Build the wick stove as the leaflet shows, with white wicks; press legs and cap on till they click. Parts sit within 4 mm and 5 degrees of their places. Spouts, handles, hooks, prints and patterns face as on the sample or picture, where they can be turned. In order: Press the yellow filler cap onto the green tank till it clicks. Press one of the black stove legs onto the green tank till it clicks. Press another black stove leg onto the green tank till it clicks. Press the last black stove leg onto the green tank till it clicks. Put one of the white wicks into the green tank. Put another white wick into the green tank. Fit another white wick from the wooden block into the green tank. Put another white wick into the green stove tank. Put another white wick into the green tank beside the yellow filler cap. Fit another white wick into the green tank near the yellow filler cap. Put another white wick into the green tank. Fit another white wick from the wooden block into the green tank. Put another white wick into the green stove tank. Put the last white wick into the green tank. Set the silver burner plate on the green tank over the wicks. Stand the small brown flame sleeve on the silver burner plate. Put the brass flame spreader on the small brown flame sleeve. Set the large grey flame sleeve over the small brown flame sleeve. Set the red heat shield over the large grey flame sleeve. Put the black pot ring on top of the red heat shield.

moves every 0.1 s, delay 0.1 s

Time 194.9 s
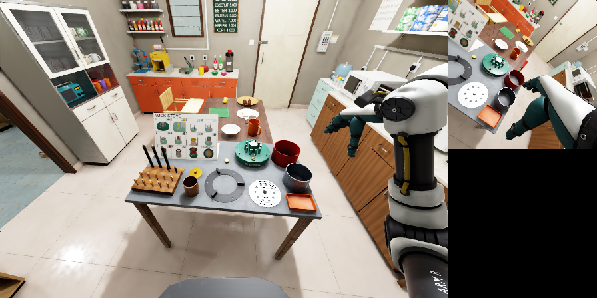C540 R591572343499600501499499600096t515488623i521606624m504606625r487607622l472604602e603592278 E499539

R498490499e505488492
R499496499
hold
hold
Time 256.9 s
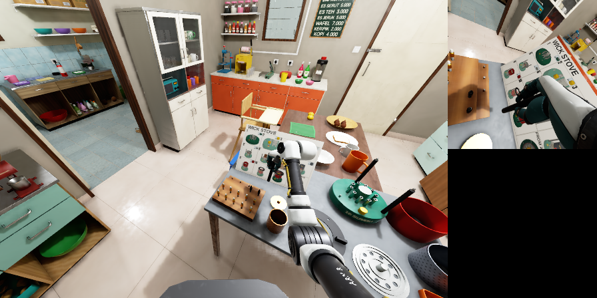C540 R566642381500600501463499593008t515533625i524556625m506556625r490543556l478542551e560618285 E499539

R554493482499510499500
R554493483499510500500
R555493483500511500500
R554493483500511500500
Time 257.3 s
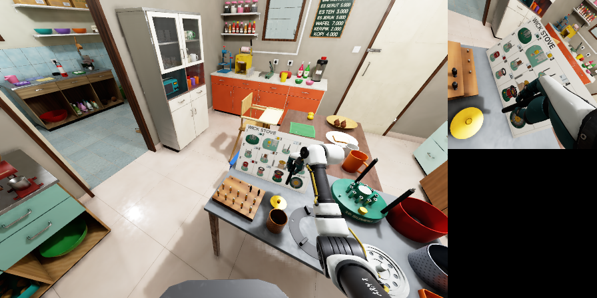C540 R588640374500600500477500597008t515533625i524556625m506556625r490543556l478542551e577617278 E499539

R554493482500510500500t500509497m500495498
R554493483500510500500t500507498i499495499m500496499
R554493483500510499500
R554493483500511499500i499496498
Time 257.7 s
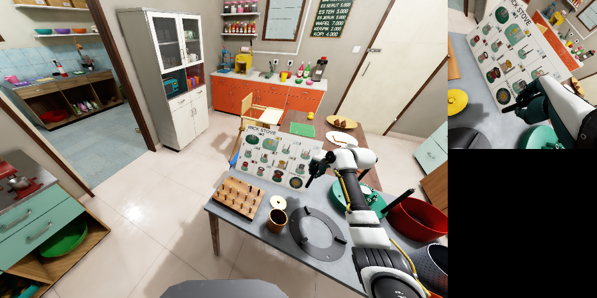C540 R611638367500600500492500600008t515533624i524556626m506556625r490543556l478542551e593612269 E499539

R553492483500510500500m500496498
R552492483501511500500
R550493484501511499500
R540498486500509499500
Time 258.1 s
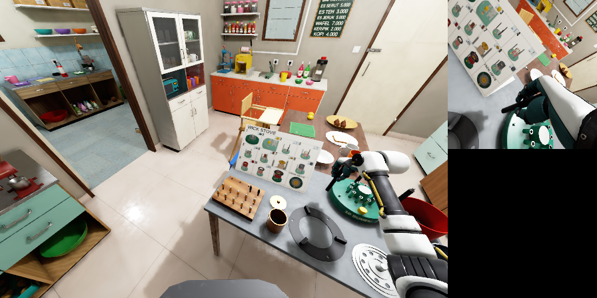C540 R633635360500600500507500600008t515532625i524556625m506556625r490543556l478542551e605604263 E499539

R527505490
R513508495
R504504498
hold
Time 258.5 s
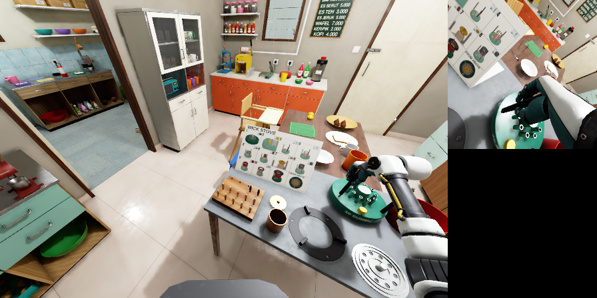C540 R646637356500600500515500599008t515532625i524556625m506556625r490543556l478542551e608600261 E499539

hold
hold
hold
hold
R497501499500500499500
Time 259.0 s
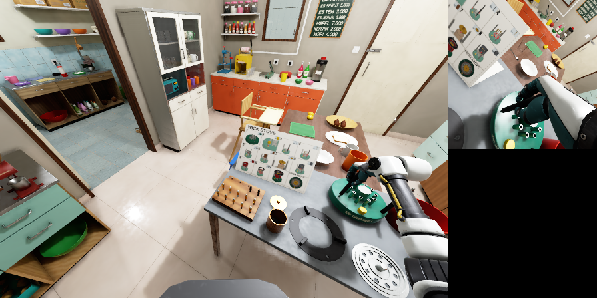C540 R646638356501600500515500599008t515532625i524556625m506556625r490543556l478542551e608600261 E499539

R496505500500500497500
R496507499
R498505499
R499502499
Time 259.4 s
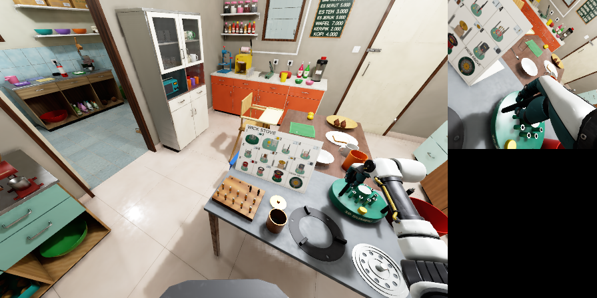C540 R646640356503600500515500599008t515532625i524556625m506556625r490543556l478542551e607602260 E499539

hold
hold
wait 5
R498503499
R498509499
